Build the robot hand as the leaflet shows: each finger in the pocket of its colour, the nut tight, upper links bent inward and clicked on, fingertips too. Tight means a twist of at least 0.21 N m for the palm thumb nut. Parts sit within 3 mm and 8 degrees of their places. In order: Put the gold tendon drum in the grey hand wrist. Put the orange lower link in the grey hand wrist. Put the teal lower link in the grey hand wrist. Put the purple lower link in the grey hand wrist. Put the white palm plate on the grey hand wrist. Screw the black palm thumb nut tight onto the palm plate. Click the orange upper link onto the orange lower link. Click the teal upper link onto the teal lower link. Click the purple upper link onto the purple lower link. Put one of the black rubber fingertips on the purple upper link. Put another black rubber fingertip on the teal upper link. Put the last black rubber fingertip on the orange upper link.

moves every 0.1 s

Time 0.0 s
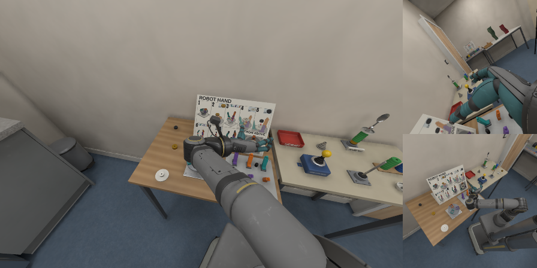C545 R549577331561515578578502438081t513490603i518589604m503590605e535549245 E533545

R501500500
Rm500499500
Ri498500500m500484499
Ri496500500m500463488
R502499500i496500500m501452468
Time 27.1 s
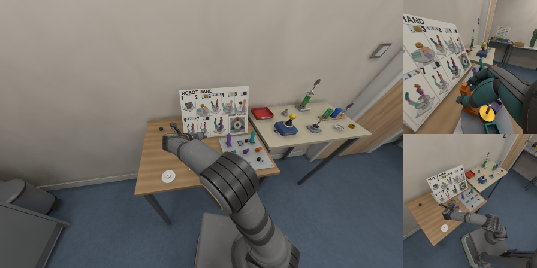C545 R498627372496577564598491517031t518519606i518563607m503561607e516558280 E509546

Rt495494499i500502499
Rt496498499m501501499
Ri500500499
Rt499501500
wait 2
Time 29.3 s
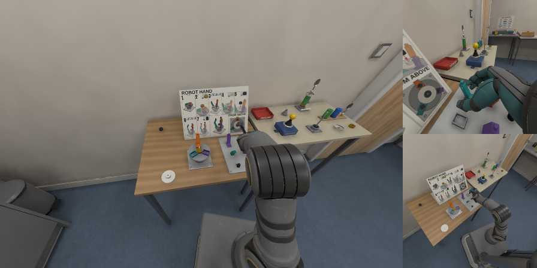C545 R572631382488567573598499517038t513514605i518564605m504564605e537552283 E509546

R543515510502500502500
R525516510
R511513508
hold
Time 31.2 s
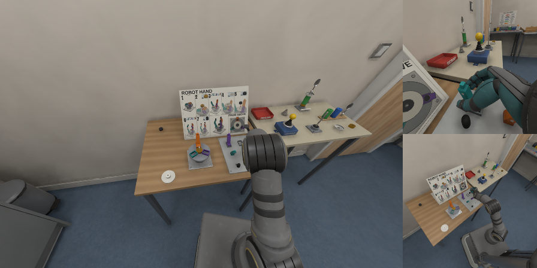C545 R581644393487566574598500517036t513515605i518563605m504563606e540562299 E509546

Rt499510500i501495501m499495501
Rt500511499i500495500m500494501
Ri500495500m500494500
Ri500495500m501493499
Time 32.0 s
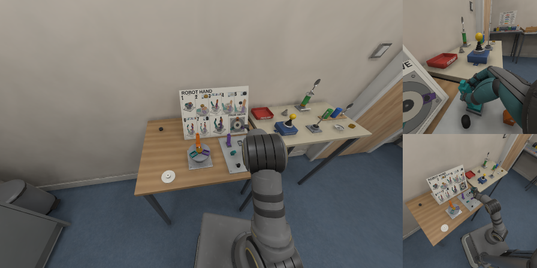C545 R581644393487566574598500517015t513529605i518557607m503555607e540562299 E509546

Rt500516495
hold
hold
R500489500
R499477499500498500500
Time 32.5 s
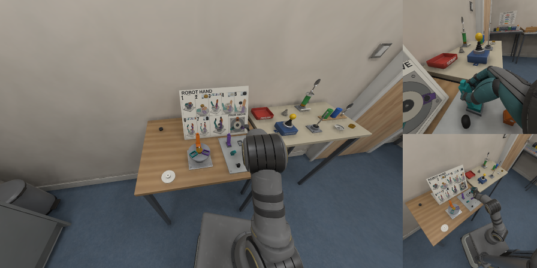C545 R581643393487566574598500517014t513530605i518557607m503556608e540562298 E509546

R494459497501494500500
R488445493501490499500
R481434489503484498500
R475432485504479497500
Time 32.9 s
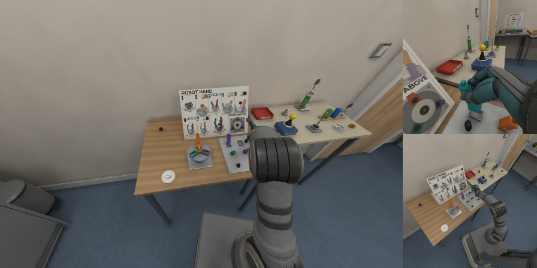C545 R578627391480565574596499527014t513530605i518557607m503556608e541554288 E509546

R471444482505475496500
R468460481505474494500
R466476480506473493500
R464487480506473492500
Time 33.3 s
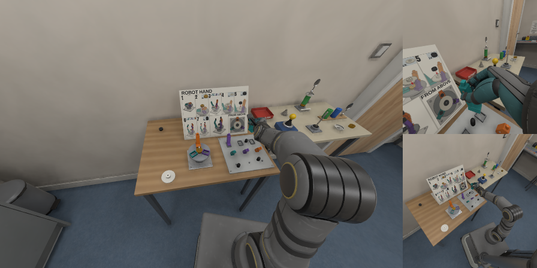C545 R567612385464562570585491551014t513530605i518557607m503556608e549547272 E509546

R459494479505470492500
R454498477504468492500
R449500476502465492500
R447501475500464492500
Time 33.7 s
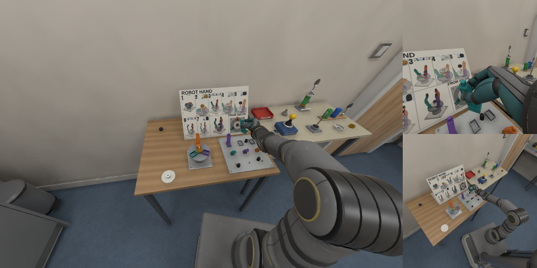C545 R553610378449563559562480576014t513530605i518557607m503556608e550546265 E509546

R446501476498464493500
R446501476496464494500
R445501478493464496500
R444502479491464497500
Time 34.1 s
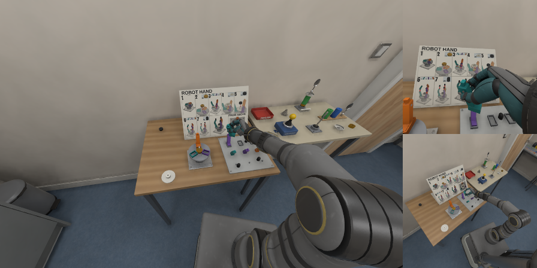C545 R535610369436569534526478594014t513530605i518557607m503556608e549545263 E509546

R444503480489464499500
R444503481488465501500
R444502481488465502500
R443502481488465503500
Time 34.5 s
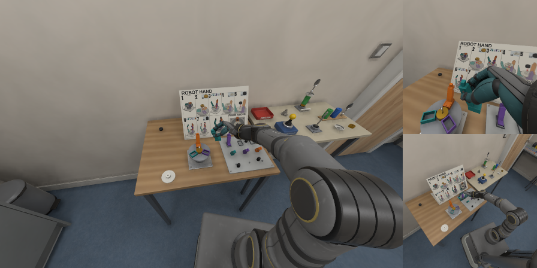C545 R517611362430571499488490599014t513530605i518557607m503556608e549546268 E509546

R443502481489465503500
R444503481491465503500
R449509483493468503500
R456515485495472503500
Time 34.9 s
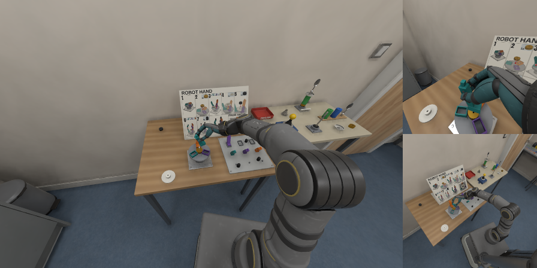C545 R498612354435568465451499587014t513530605i518557607m503556608e549549279 E509546

R470521489497481502500
R483522493499489501500
R494517497
hold
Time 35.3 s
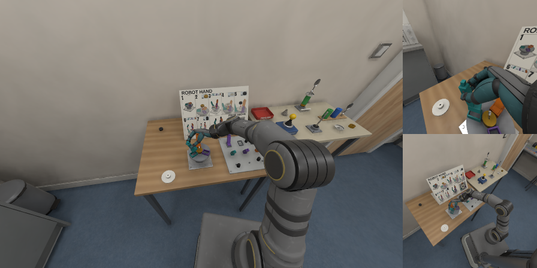C545 R491619351442566452437500578014t513530605i518557607m503556608e548553286 E509546

hold
hold
hold
R501500500
R501502499501500501500
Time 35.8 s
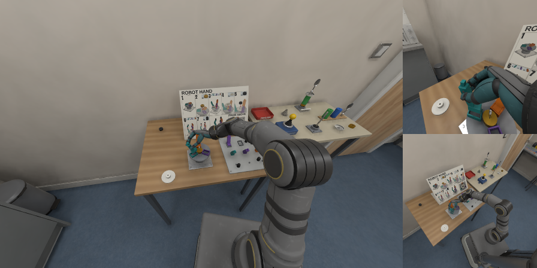C545 R491620351442566452437500577014t513530605i518557607m503556608e548553287 E509546

R501504499502500502500
R501506499503499503500
R501506499503499503500
R502506499503499503500
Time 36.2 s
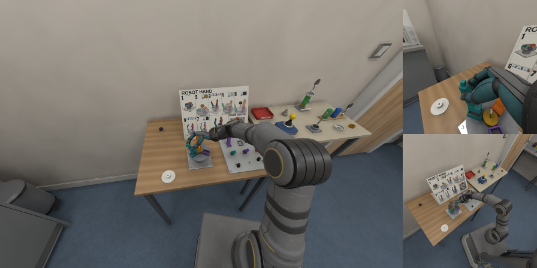C545 R491622351440565454436496577014t513530605i518557607m503556608e548553288 E509546

R502507499503500503500
R502507499503500503500
R501507499503500503500
R501506500
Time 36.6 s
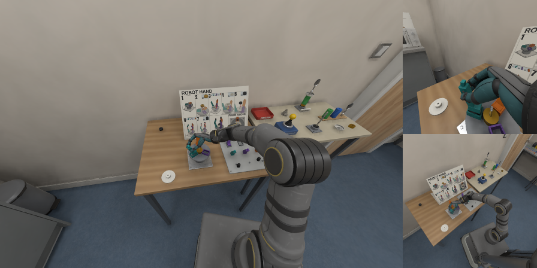C545 R491624350438565456436491577014t513530605i518557607m503556608e549554289 E509546

R501506500
R501506500500500501500
R501506500
R501506500
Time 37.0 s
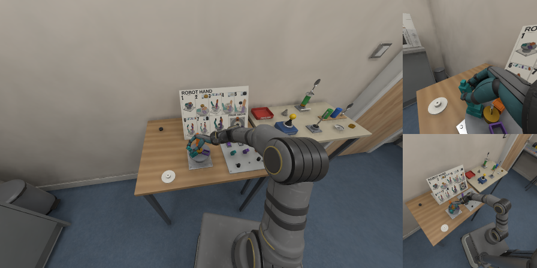C545 R491626350437564456436490576014t513530605i518557607m503556608e549555290 E509546

R501505500
R501505500
R500505500
hold
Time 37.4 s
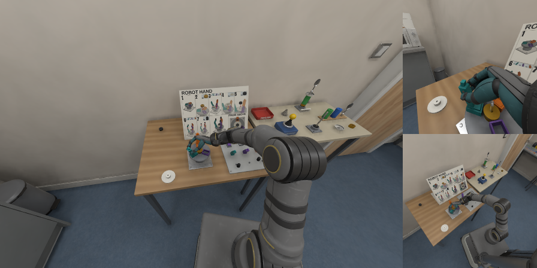C545 R491628350437564456436490576014t513530605i518557607m503556608e549555291 E509546

R500502500
hold
R501500500
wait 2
Rt502491500i500507500m500507500
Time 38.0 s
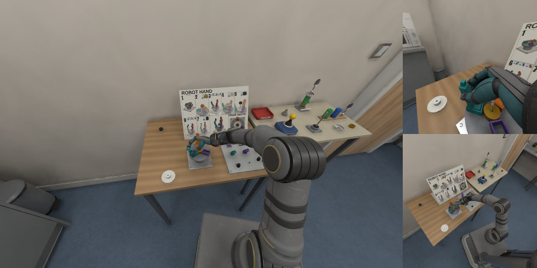C545 R491628350437564456436490576014t513530605i518557607m503556608e549556291 E509546

Rt505490500i500506500m500506500
Rt507490500i499506500m500505499
Rt503489500i500504500m500505499
Rt497490499i500503499
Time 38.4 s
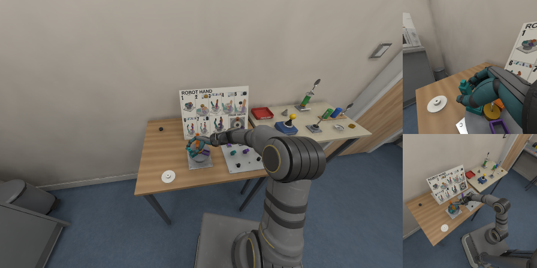C545 R491628350437564456436490576031t518520605i517563607m503562607e549556291 E509546

Rt495494499i501503499m500502499
Rm500501499
Ri500500499m500500499
Rt499500500
Ri500498499
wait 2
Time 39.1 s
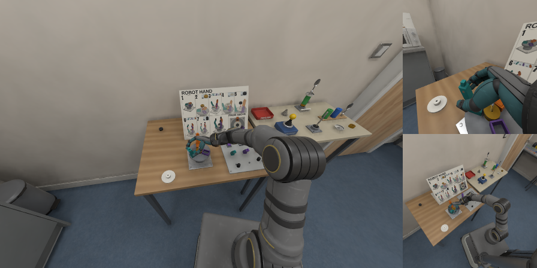C545 R491628350437564456436490576038t513514604i518564605m503564606e549556291 E509546

R504491505
R508481510
R515466515499502499500
R522457519497504498500
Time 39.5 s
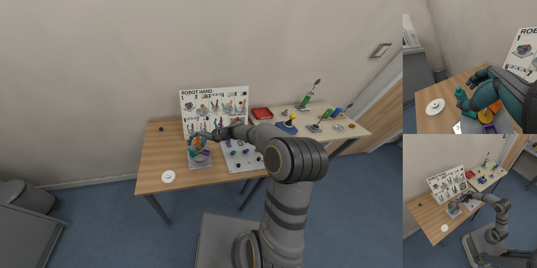C545 R494622353437564456437491577038t513514604i518564605m503564606e549555290 E509546

R538463527494508496500
R553477534491512494500
R565490541489515493500
R569497543488516493500
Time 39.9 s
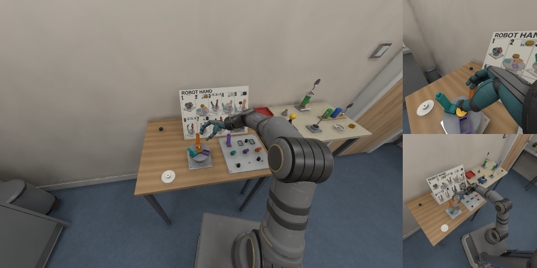C545 R510614365436564458447503585038t513514604i518564605m503564606e552555290 E509546

R571499544488517493500
R571500544488517492500
R571500544488517492500
R569504543488517492500
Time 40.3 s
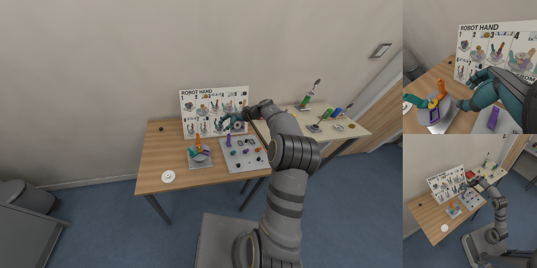C545 R533614380434564461465519592038t513514604i518564605m503564606e556562298 E509546

R563518539489516493500
R555534534490514493500
R541548525493510495500
R527553517495507496500
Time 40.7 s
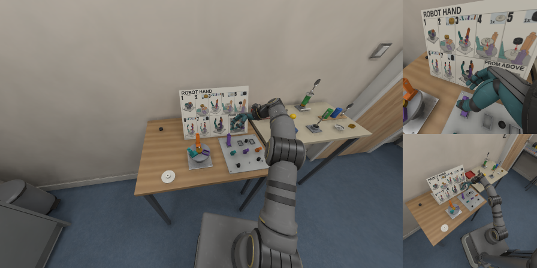C545 R550625390433565464480531593038t513514604i518564605m503564606e562575309 E509546

R513547508497505498500
R502536502
R498521499
R498510499
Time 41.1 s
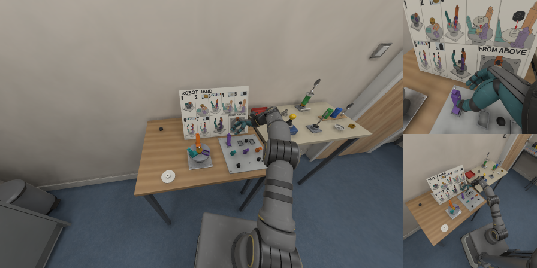C545 R551636391433565465484533593038t513514604i518564605m503564606e563581312 E509546

hold
hold
hold
hold
R493507496
